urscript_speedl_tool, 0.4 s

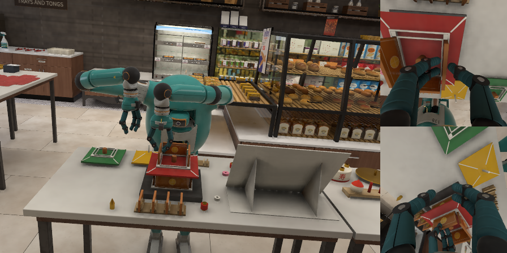R -224 465 1274, 0 100 0, 47 0 88, 31, tips 0 -24 145, 12 23 146, -12 24 146. L -81 503 1182, 2 100 0, -100 2 -1, 13, tips 0 17 145, 12 -14 147, -12 -14 147. Base. Camera 678, 3 32 95, 100 -8 0

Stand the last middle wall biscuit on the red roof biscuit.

speedl(in_tool([0.000, 0.000, 0.000, 0.00, 0.00, 0.00]), a=5) # right
rq_move(192) # right
set_thumb([0.000, 0.000, 0.000]) # right
set_index([0.000, 0.000, 0.000]) # right
set_middle([0.000, 0.000, 0.000]) # right
speedl(in_tool([-0.026, -0.132, -0.091, 0.00, -0.01, -0.44]), a=5) # left
rq_move(209) # left
set_thumb([0.000, -0.005, 0.000]) # left
set_index([0.000, 0.000, 0.000]) # left
set_middle([0.000, 0.000, 0.000]) # left
set_base([0.000, 0.000, 0.000])
